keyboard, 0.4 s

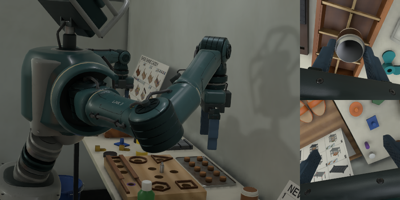R 156 316 1101, 0 100 1, -4 -1 100, 110. L -113 459 2058, -2 100 0, 96 1 28, 49. Base. Camera 574, 1 21 98, 100 -5 0

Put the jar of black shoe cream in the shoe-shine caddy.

L> a52 f5 w56 e2 x10
